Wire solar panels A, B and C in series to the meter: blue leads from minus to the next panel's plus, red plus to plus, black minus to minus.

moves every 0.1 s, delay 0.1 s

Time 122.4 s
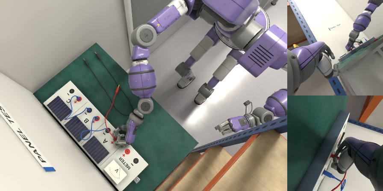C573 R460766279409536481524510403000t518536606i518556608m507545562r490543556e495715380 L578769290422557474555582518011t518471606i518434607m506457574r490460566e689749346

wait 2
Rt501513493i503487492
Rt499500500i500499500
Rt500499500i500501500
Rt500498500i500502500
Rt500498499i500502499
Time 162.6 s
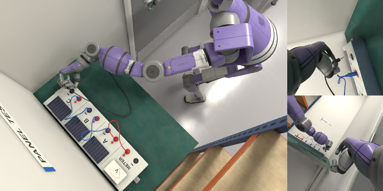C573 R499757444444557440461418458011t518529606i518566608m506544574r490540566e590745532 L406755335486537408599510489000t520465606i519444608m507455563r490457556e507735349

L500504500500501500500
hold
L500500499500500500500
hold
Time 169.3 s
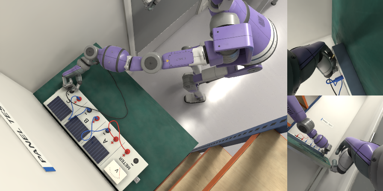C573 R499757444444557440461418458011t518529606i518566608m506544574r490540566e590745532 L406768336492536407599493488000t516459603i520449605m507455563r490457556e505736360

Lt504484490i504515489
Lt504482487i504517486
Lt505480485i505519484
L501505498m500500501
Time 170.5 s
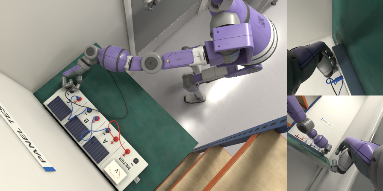C573 R499757444444557440461418458011t518529606i518566608m506544574r490540566e590745532 L406768337491536407599494488000t517462605i519444608m506456569r490458562e505736360

Lm500499505
Lm500500505
L500496500m500500502
L500489500m500500499
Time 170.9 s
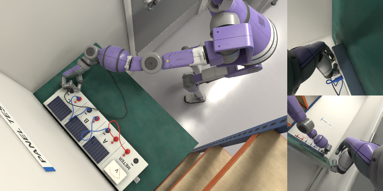C573 R499757444444557440461418458011t518529606i518566608m506544574r490540566e590745532 L406768336491536407599494488007t517468607i518436608m506456576r490460566e505736360

L499484499i500501500m500500498e498492492
L500483498i500502500e498492492
L500487499e499494495
hold
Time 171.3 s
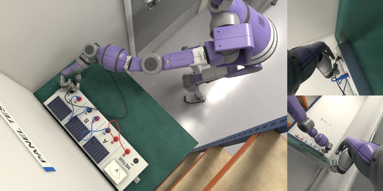C573 R499757444444557440461418458011t518529606i518566608m506544574r490540566e590745532 L406763336491536407599494488007t517469607i518436608m506456575r490460566e505734357

L500499500
hold
Lt501496499i501505500
hold
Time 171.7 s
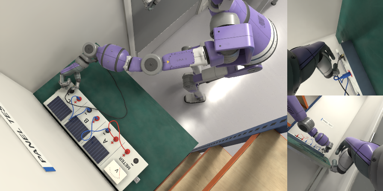C573 R499757444444557440461418458011t518529606i518566608m506544574r490540566e590745532 L406761336491536407599493488007t517468607i518437608m506457574r490460566e505733356

Li500505500
Lt500498500i500505500
Li501505500
Lt500498500i501505500
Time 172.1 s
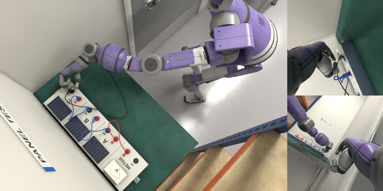C573 R499757444444557440461418458011t518529606i518566608m506544574r490540566e590745532 L406761336491536407599494488000t518464606i518443608m506457574r490460566e505733356

Lt500498500i501505500
Lt500497500
Lt500497500
Lt500496500
Lt500496500
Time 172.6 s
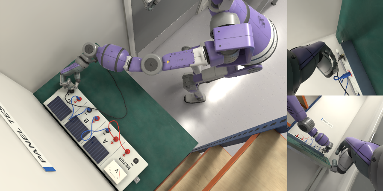C573 R499757444444557440461418458011t518529606i518566608m506544574r490540566e590744532 L406761336491536407599494488000t518461607i520448609m506457574r490460566e505733356

Lt500498499i500503498
Lt500498498m500500497r500499498
Lr500500497
Lm500500497r500500497
L500502500m500500497r500500497
L500506500m500500497r500499498
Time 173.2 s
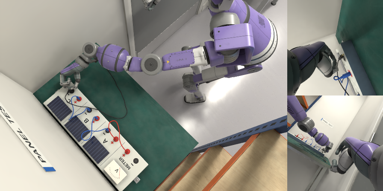C573 R499757444444557440461418458011t518529606i518566608m506544574r490540566e590744532 L406761336491536407599494488000t517460606i519449608m506457572r490460563e505733356

L500508500
L501508500
L501508500m500500499r500500499
L501508500t500498499
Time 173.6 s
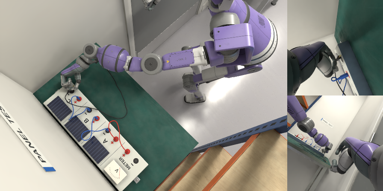C573 R499757444444557440461418458011t518529606i518566608m506544574r490540566e590744532 L406764336491536407599493488000t517460606i519449608m506456569r490459561e505734357

L500506501
hold
L500504500t500499499
Li501502499
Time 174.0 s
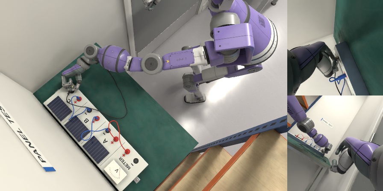C573 R499757444444557440461418458011t518529606i518566608m506544574r490540566e590744532 L407765336491536407599494488000t517460606i519449608m506456568r490459560e505735358

hold
hold
L500507501
L501511501
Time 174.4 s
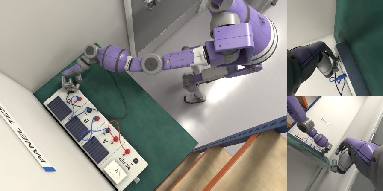C573 R499757444444557440461418458011t518529606i518566608m506544574r490540566e590744532 L406765336491536407599494488000t517461606i520449608m506456568r490459560e505735357

L501514501i500501499
L501517501
L501520501
L501523501
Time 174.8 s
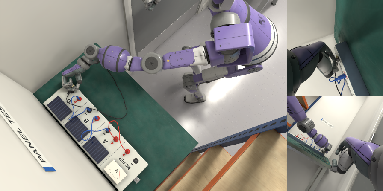C573 R500757444444557440461418458011t518529606i518566608m506544574r490540566e590744532 L406765336491535407599495488000t517461606i519449607m506456568r490459560e505735358

L502524501
hold
hold
L501524500
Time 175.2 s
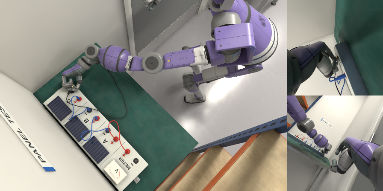C573 R500756444444557440461418458011t518529606i518566608m506544574r490540566e590745532 L407765336490535407599496488000t517461606i519449607m506456568r490459560e505735358

L501524499
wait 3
L501509500500500498500
L500495500500500500500
L500486500
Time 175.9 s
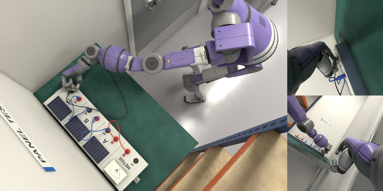C573 R500757444444557440461418458011t518529606i518566608m506544574r490540566e590745532 L407765336490536407599496488000t517461606i519449607m506456568r490459560e506736357

L501479501
L501479504t501501500i500498500m500500501r500500502
L500483505t500507501i498491500m500501503r500501504
L500486505t500511502i498486501m500500505r500501505
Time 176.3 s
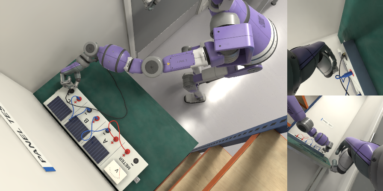C573 R499757444444557440461418458011t518529606i518566608m506544574r490540566e590744532 L407758337490536407599497488000t517461606i520449608m506456568r490459561e505734354

L501489503i498488500m500500505r500501504
L501493502t500506500i499493500m500500502
L500496501t500502499m500500502r500500501
Lt500500499
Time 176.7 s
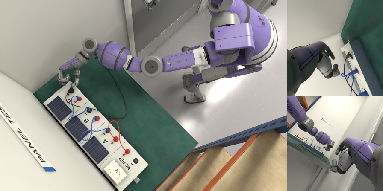C573 R499757444444557440461418458011t518529606i518566608m506544574r490540566e590744532 L407753338490535407599497488010t517471607i518435608m506457574r490460566e505732354

hold
hold
Li500501500
L500501500
hold
L500501500
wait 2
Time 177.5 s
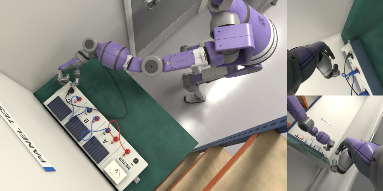C573 R499757444444557440461418458011t518529606i518566608m506544574r490540566e590744532 L407753338490535407599496488010t517471606i517435608m506457575r490460566e505732354

hold
B502502500
B509509500
B518517499
B524524498
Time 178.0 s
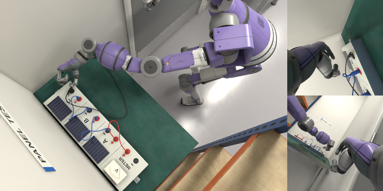C573 R497757442444557440461418459011t518529606i518566608m506544574r490540566e589744530 L405752337490535407599497488010t517471606i517435608m506457575r490460566e503732352

B527527498
B526526498
B522522498
B515514499
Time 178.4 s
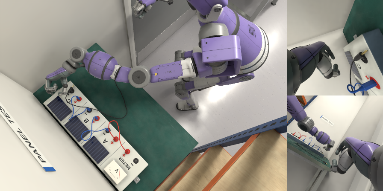C573 R485757431444557440461418459011t518529606i518566608m506544574r490540566e578745520 L392753326490535407599496487010t517471606i517435608m506457575r490460566e492732342

hold
R502499502500500500500
R502499502 L502498502
hold
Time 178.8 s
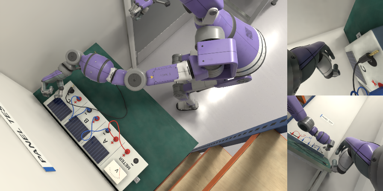C573 R483757430443557440461418459011t518529606i518566608m506544574r490540566e574744516 L390753324489535407599497487010t517471606i517435608m506457575r490460566e488732339

hold
hold
hold
R505503500 L501500500503500499500
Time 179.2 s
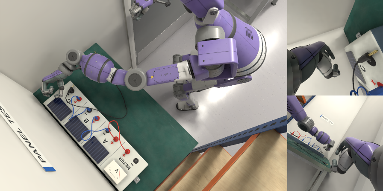C573 R483757430444557440461418459011t518529606i518566608m506544574r490540566e574744516 L390753324489535407599496487010t517471606i517435608m506457575r490460566e488732339

R510508500 L502501501507501498500
R515514501 L504501501511502498500
R517518501 L505501501514502497500
R515517501 L505501501516502497500
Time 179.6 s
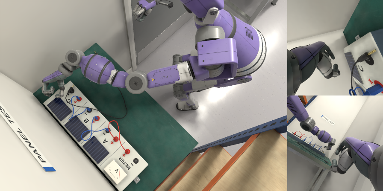C573 R488761430443557440461418459011t518529606i518566608m506544574r490540566e579745515 L391754325489547412599495485010t517471606i517435608m506457575r490460566e488732336

R511515501 L505501501517502497500
R506510500 L505502501518502496500
R503505499 L505502501518502496500
R501502500 L505502500517502496500
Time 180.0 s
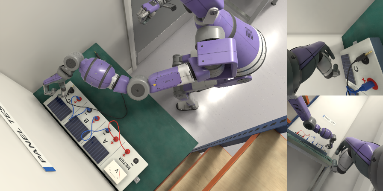C573 R492766430443557440461418459011t518529606i518566608m506544574r490540566e585747513 L393755326489568428598494480010t517471606i517435608m506457575r490460566e490732330

L506502500518502496500
L506502501517502496500
L505502501517502496500
L505502500518502496500
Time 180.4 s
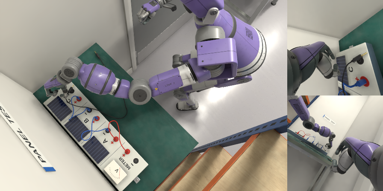C573 R492767430444557440461418459011t518529606i518566608m506544574r490540566e585747513 L396757327492585448597494476010t517471606i517435608m506457575r490460566e491732326

L505502499518502497500
L505503500517502497500
L505503501517502496500
L505503500517502496500
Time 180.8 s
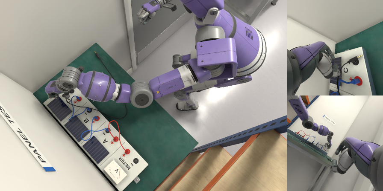C573 R492767430444557440461418459011t518529606i518566608m506544574r490540566e585747513 L398759328496596472596496471010t517471606i517435608m506457575r490460566e492732322

L505503500517502497500
L505504500517502496500
L504504500516502496500
L504503500514502497500
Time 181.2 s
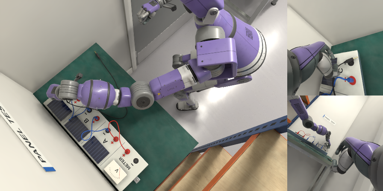C573 R492767430444557440461418459011t518529606i518566608m506544574r490540566e585747513 L400760329502600498594498467010t517471606i517435608m506457575r490460566e493732321

L503502500510501498500
L502501500506501499500
L501501500503501499500
L500500500502500500500
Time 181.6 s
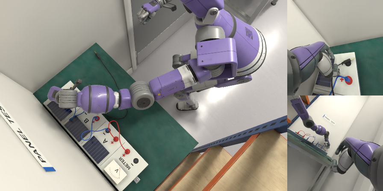C573 R492767430444557440461418459011t518529606i518566608m506544574r490540566e585747513 L402761330505599511594500465010t517471606i517435608m506457575r490460566e492730320

hold
hold
L501502503502500499500t501500500
L503504507505501498500
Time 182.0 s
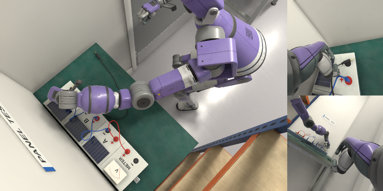C573 R492767430444557440461418459011t518529606i518566608m506544574r490540566e585747513 L402761330505599513594500465010t517471606i517435608m506457575r490460566e492730320

L504506513508501497500
L505508515510501496500
L505512514509501496500t501501500
L504516512508501497500
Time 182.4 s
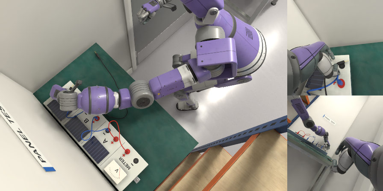C573 R492767430444557440461418459011t518529606i518566608m506544574r490540566e585747513 L404764336510596525593500464010t518471606i517435608m506457575r490460566e492731321

L502517507
L501514501t500501501
L500510499500500500500
L500506499
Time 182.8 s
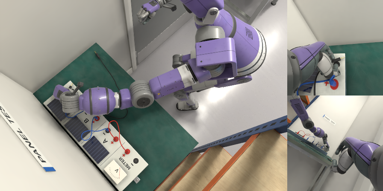C573 R492767430444557440461418459011t518529606i518566608m506544574r490540566e585747513 L405770338512595530593500463011t518472607i517435608m506457575r490460566e492734323

L500503500t499500500
hold
hold
hold
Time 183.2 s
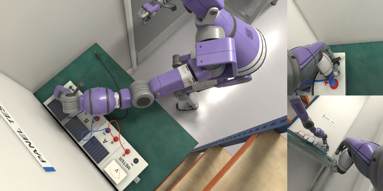C573 R492767430444557440461418459011t518529606i518566608m506544574r490540566e585747513 L405771338512595530593499463011t518472607i517435608m506457575r490460566e492734323

Lt499495500i500505500
Li501505500
Li501505500
Li501505500
Lt500498500i500505500
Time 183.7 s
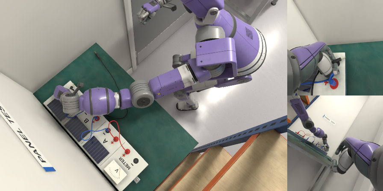C573 R492767430444557440461418459011t518529606i518566608m506544574r490540566e585747513 L405771338512595530593499463004t518468607i518440608m506457575r490460566e492734323

Lt500498500i500505500
Lt500501500i500501500
Lt501497498i501504498m500500499r500500499
Lt501494497i502507496m500500497r500500497
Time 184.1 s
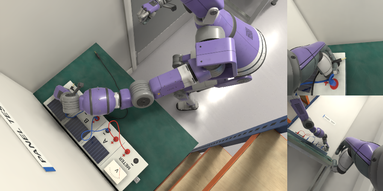C573 R492767430444557440461418459011t518529606i518566608m506544574r490540566e585747513 L405771338512595530593500463002t517467607i518443608m506457575r490460566e492734323

Lt501492496i502508495
Li501508496m500500497r500500497
Lm500500497r500500497
Lm500500497
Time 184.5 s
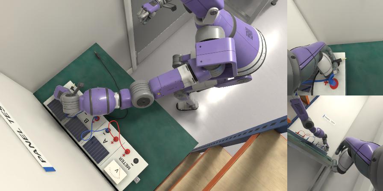C573 R492767430444557440461418459011t518529606i518566608m506544574r490540566e585747513 L405771338512595530593500463000t518466605i519444607m507457571r490460563e492734323

Lm500500497r500500497
hold
Lt500493497m500500497r500499497
hold
Lm500500497r500499498
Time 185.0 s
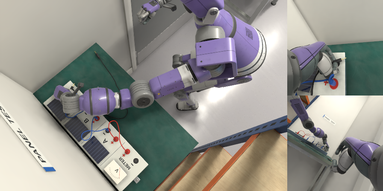C573 R492767430444557440461418459011t518529606i518566608m506544574r490540566e585747513 L405771338512595530593500463000t518465606i519444607m507457567r490460559e492734323

hold
Lt501493497m500499498r500499498
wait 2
L500499500t501490496i502510495m500499499r500499500
L500498500t502483490i504517489m500499500r500499501
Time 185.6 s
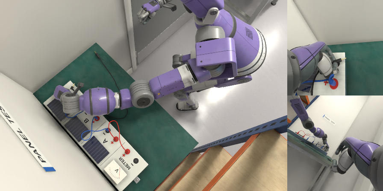C573 R492767430444557440461418459011t518529606i518566608m506544574r490540566e585747513 L405771338512595530593500463001t518465606i519444607m507456564r490458556e492734323

L500494500t503479487i505520486
L500490500t502483490i503517489m500500499r500499500
L499486500t502487494i503513493r500499498
L499482500t501488495i502512494r500500499
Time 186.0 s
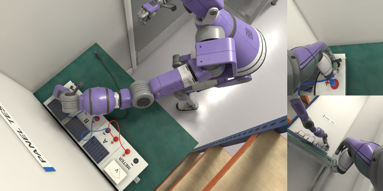C573 R492767430444557440461418459011t518529606i518566608m506544574r490540566e585747513 L405768338512595530593500463000t517465606i519445607m507455563r490457556e492734323

L500480500
L501480500t502488494
L500483500
L500487500
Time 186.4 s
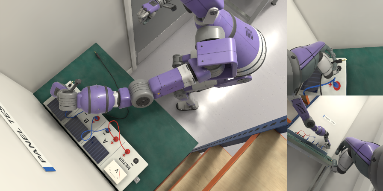C573 R492767430444557440461418459011t518529606i518566608m506544574r490540566e585747513 L405760338512595530593500463000t517465607i521445608m507455562r490457555e492731322

L500492500
L500496500
L500498500
hold
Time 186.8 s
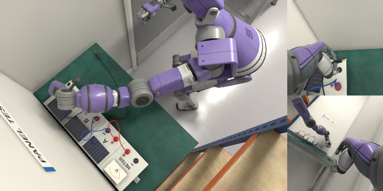C573 R492767430444557440461418459011t518529606i518566608m506544574r490540566e585747513 L405757338512595530593500463000t517466607i521445608m507455562r490457556e491728322

hold
hold
hold
L500499500
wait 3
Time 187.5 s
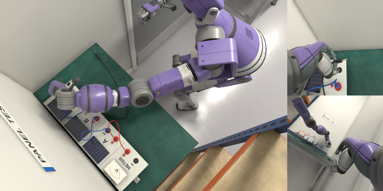C573 R492767430444557440461418459011t518529606i518566608m506544574r490540566e585747513 L405756338512595530593500463000t517466607i521445608m507455562r490457556e491728322

L503499503497500501500
L507497507493499502500e509517491
L512497511489498503500t502486492i500513492
L515496515486497504500t503483490i501515490
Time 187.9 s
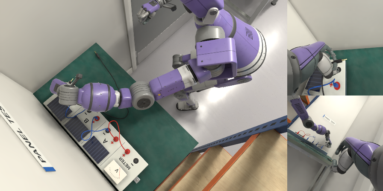C573 R492767430444557440461418459011t518529606i518566608m506544574r490540566e585747513 L407755340510597523593499464000t517466607i521445608m507455562r490457556e493732320

L517495517484497505500t503481489i502517488
L518494517483497505500t503479487i503519486
L518494517482496505500t504477485i505521484
L518494518482496505500t504475482i506523481
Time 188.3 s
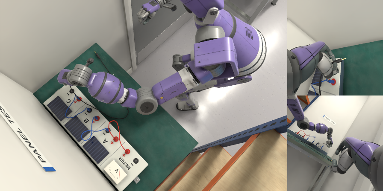C573 R492767430444557440461418459011t518529606i518566608m506544574r490540566e585747513 L414753346501600498595498469000t517465606i519445608m507455562r490457556e497740317

L518494518482497505500t504475483
L517495517482497505500
L513495512482497505500
L506495506483497505500
